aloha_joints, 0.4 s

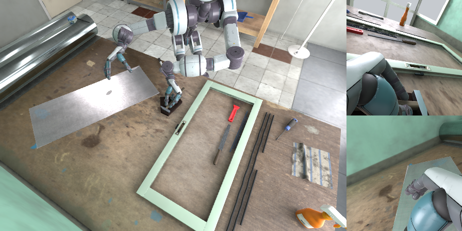R joints -17 49 77 137 47 -73 102, 462 -669 193, 75 11 -65, 14 -99 0, 119, tips 21 -14 152, 30 130 154, 6 130 155. L joints 117 -12 -100 94 -157 99 -11, 670 -399 37, 56 -56 -62, -71 -70 -1, 3, tips 20 -41 153, 24 -72 155, 9 -56 78. Torso joints 307. Camera 1395 -576 1018, -54 15 -83, 27 96 0
[2.042, -0.204, -1.751, 1.645, -2.738, 1.737, -0.186, 0.02, 0.020, -0.041, 0.153, 0.024, -0.072, 0.155, 0.009, -0.056, 0.078, -0.294, 0.862, 1.339, 2.387, 0.812, -1.281, 1.787, 1.00, 0.021, -0.014, 0.152, 0.030, 0.130, 0.154, 0.006, 0.130, 0.155, 0.307]

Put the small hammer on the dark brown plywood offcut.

[2.041, -0.205, -1.753, 1.644, -2.740, 1.736, -0.185, 0.06, 0.020, -0.036, 0.153, 0.024, -0.076, 0.155, 0.009, -0.056, 0.078, -0.294, 0.861, 1.339, 2.387, 0.812, -1.281, 1.787, 1.00, 0.021, -0.014, 0.152, 0.030, 0.130, 0.154, 0.006, 0.130, 0.155, 0.307]
